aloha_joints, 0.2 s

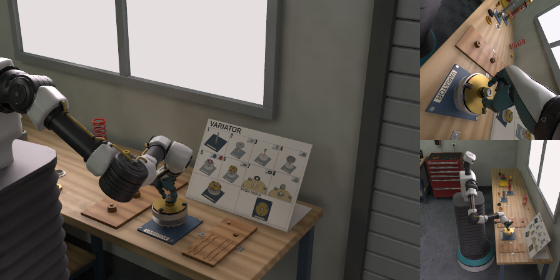R joints -17 60 112 82 -51 -70, 370 -370 118, 29 -10 -95, 30 95 -1, 18, tips 15 24 124, 16 70 126, 6 43 74, -10 40 66, -21 39 60. Torso joints 439. Base. Camera -1043 -1230 1028, 82 41 -40, 45 -89 0
[-0.305, 1.053, 1.946, 1.426, -0.894, -1.221, 0.19, 0.015, 0.024, 0.124, 0.016, 0.070, 0.126, 0.006, 0.043, 0.074, -0.010, 0.040, 0.066, -0.021, 0.039, 0.060, 0.439, 0.000, 0.000, 0.000]

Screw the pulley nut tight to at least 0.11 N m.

[-0.100, 0.959, 1.778, 1.593, -1.278, -1.673, 0.19, 0.015, 0.024, 0.124, 0.015, 0.070, 0.126, 0.006, 0.044, 0.074, -0.010, 0.040, 0.066, -0.021, 0.039, 0.060, 0.439, 0.000, 0.000, 0.000]
